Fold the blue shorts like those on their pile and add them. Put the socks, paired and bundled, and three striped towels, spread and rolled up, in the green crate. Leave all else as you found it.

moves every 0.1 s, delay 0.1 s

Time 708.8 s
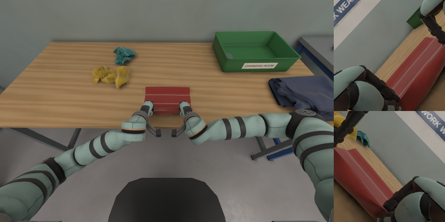C557 R516627336494591542487458590001t513531606i517544606m504544606e594581291 L480624334505592539487539409000t513469606i517457606m504457606e408610265 E500548

R500493502484500498500 L500495505486500502500
R500494503484500498500 L500496506486500501500
R500495503484500498500 L499496506485500501500
R500495504484501499500e495480510 L499497507485500501500
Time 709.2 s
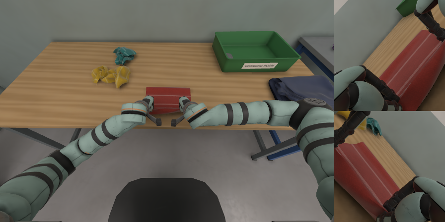C557 R516626337497598519486481597001t513531606i517544606m504544606e594573295 L480623336503598518487518403000t513469606i517457606m504457606e413609271 E500548

R501495504483501500500 L500498507484499500500
R501495505483500500500 L500497508484499500500
R500496505484500500500 L500497508485500500500
R500497504488500501500 L499498506488500500500
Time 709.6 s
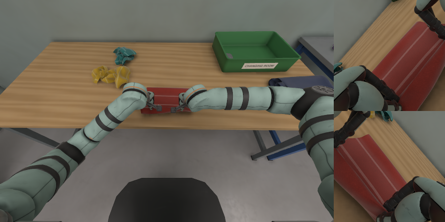C557 R516625338498600494487506599001t513531606i517544606m504544606e592565299 L480623339503600493487494401000t513468606i517457606m503457606e419606277 E500548

R500497502492500501500 L499498504492500500500
R500498500496500500500 L500498501496500500500
hold
hold
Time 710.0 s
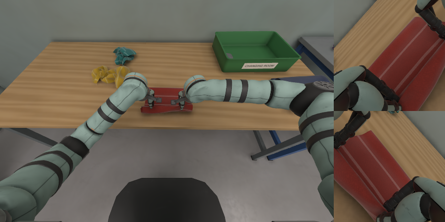C557 R516624339497599483487516598001t513531606i517544606m504544606e590563300 L480623340503598482487483402000t513468606i517457606m503457606e422604281 E500548

R500498499
R500498499499500500500 L500498500499500500500
R500499500496500500500 L499499502496500500500
R500499502493500500500 L499499504493500500500
R501499504490500500500 L500499506489500501500
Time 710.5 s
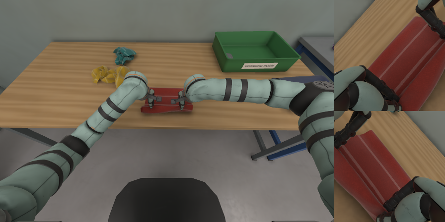C557 R516624339497598480487519597001t513531606i517544606m504544606e590563300 L480623341503598480487480403000t513468606i517457606m503457606e422603282 E500548

R501499504487500499500 L500500507486500501500
R500500504486500499500 L499500508485500500500
R500501504486500500500 L499500508485500500500
R500501504485500500500 L499501507484501501500
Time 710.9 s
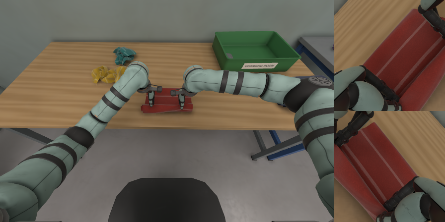C557 R516625340498593463487537592001t513531606i517544606m504544606e586561302 L480623343503592461487461409000t513468606i517456606m503457606e427598288 E500548

R500501504485500500500 L499501507484501500500
R500502505485499500500 L500502507485500500500
R501502505485499500500 L500504507485500500500
R500503504485499500500 L499505507485501500500
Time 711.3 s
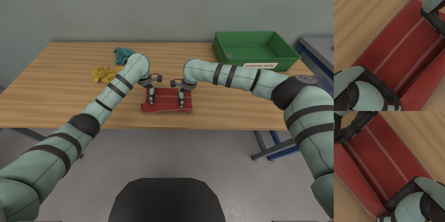C557 R516626342498581442487557581001t513531606i517544606m504544606e579562304 L480624346502579439487440421000t513468606i517456606m503457606e433590295 E500548

R500503504485499500500 L499505506486501500500
R500502503489499500500 L500504504490501500500
R500501501493500500500 L499502502493501500500
R501500499496500500500 L499500499
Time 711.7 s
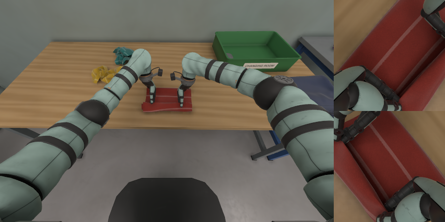C557 R516627344499567426485573566000t513531606i517544606m504544606e569564306 L480627349501564423485424436000t513468606i517456606m503456606e443581301 E500548

hold
hold
hold
R500497499508500499500i500487495m499493496 L499498498508500501500t501481493
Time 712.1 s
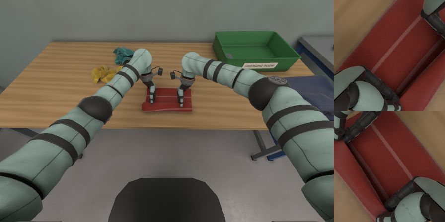C557 R516627344499564423485576564000t513531606i517544606m504544606e567565306 L480627349501562422485423439000t513468606i517456606m503456606e445579302 E500548

R501496498515500499500t501511496i501495498m499500498 L499498498515500501500t501490496i500504498m500500498
R500496498517500499500t500495498i501510500m499513499 L500497498517500500500t500507499i501489500m500488499
R500497500517500499500t499483498i499519500m501518499 L500496499517500500500t500518499i501480500m500483499
R500498502516500500500t499480499i499521498m501516499 L500496500516500500500t500521499i500479499m500484499
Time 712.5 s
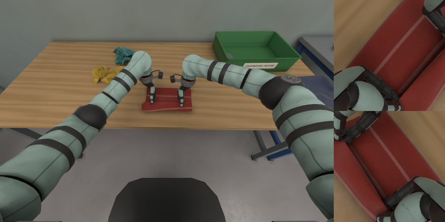C557 R516627344500577436486563576003t514531605i518546606m503547606e574563305 L480628350500575434486435426001t513467605i517454606m503453606e438586298 E500548

R499499502515500500500m500513500 L501497501515500501500m500487500
R499498502513499500500t500493500i500507499m500507500 L501498501514500501500t500507500
R499497502513499500500i500501500 L500498501513500500500i500498500
R499498502512500499500 L500498501512500500500
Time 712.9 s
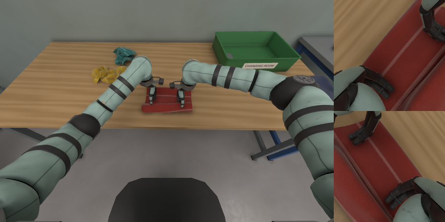C557 R516627346500589455486545588040t513513604i517566605m503565605e580562304 L480627351499589454486454412039t513487604i517434605m503436605e432592294 E500548

R499499501511500499500 L500498501512500500500
R499499501510500500500 L500499502511500501500
R500499502510500500500 L500499502510500501500
R500500503509500499500 L500500502509500500500
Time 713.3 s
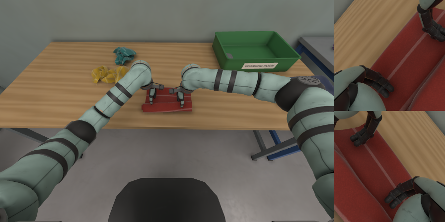C557 R516628348501596471486529595041t513512604i517565605m503566605e583562303 L481627353498596471487471405041t513487605i517434605m503434605e429596291 E500548

R500499503508500499500 L500500502508500500500
R499499502507500500500 L500500502507500500500
R499499502506500500500 L500500501506500500500
R500499501504500500500 L501499500504500500500
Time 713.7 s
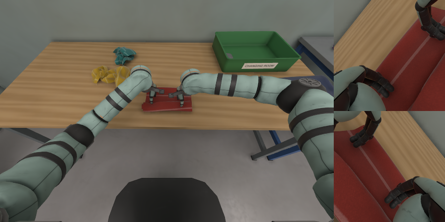C557 R515628350502599483486517598041t513512604i517565605m503566605e584563303 L481628355498598483487483402040t513487605i517434605m503434605e426598289 E500548

R500499499
hold
hold
L499496498
R500498498 L499494497
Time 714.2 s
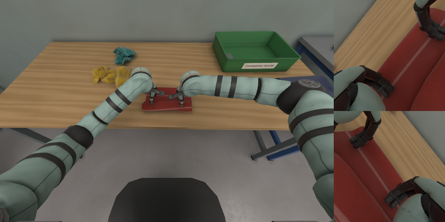C557 R515628351502599487486513598041t513512604i517565605m503566605e584564302 L481628355498599486487486402040t513487605i517434605m503434605e426598288 E500548

L499493495
R500498498499500499500 L500494492
R500499498 L500497490501501500500
R500500499500500500500 L500500490
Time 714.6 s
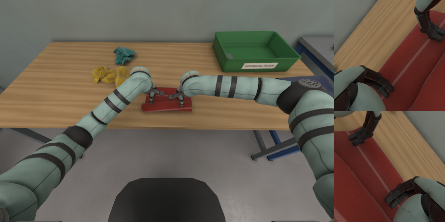C557 R515628350502599486486514598041t513512604i517565605m503566605e584564302 L481626354498599486487486402040t513487605i517434605m503434605e425599287 E500548

R500501499501500500500 L500504493501500500500
R500502499502500500500 L500508496
R500503499 L500507498
Re499499501 L500504499
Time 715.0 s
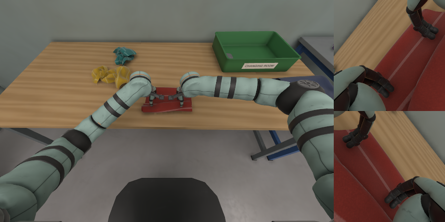C557 R515629350502599487486513598041t513512604i517565605m503566605e584564302 L481629351498599488486488402041t513487605i517434605m503434605e424601285 E500548

hold
R500499499
hold
hold
hold
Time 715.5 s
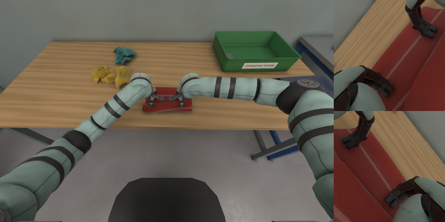C557 R515630350502599487486513598041t513512604i517565605m503566605e584564302 L481630351498599488486487402040t512487605i517434605m503434605e424601285 E500548

R500499499 Lt501500499
R500500499 L500500499
R500501499
R500501499
R500501498t500501500
Lt500500501
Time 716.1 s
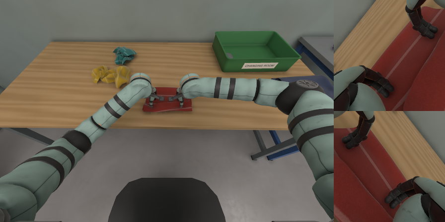C557 R515630351502599488486513598041t513512604i517565605m503566605e584564303 L481630351498599488486488402041t513487604i517434605m503434605e424601285 E500548

hold
hold
R500501498i501501501 L500500498
R500500496 L500499496t501499500
R500500493m500500501 L500499493
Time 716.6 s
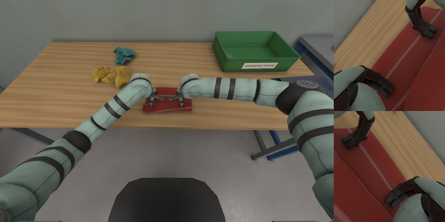C557 R515630350502599488486512598040t513513604i518566605m503566605e584564303 L481630351498599488486488402040t512487605i517434605m503434605e424601285 E500548

R500501489 L499500490
R500500485i500499500 L499499487
R500500482i500498500 L500499484i500501500
R500499481m500500499 L500499481t500501500
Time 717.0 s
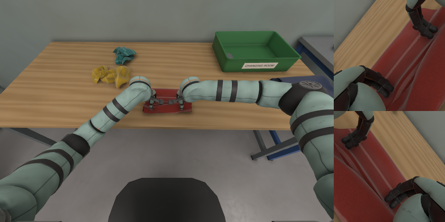C557 R515630346502599488486512598041t513513604i518567606m503566606e585564302 L480630346498599488486488402040t513486604i517434605m503434605e423603283 E500548

R500499479i500498500 L500499479
R500499478 L500498479
R500498477 L500498479
R499498478i500499499 L500499479
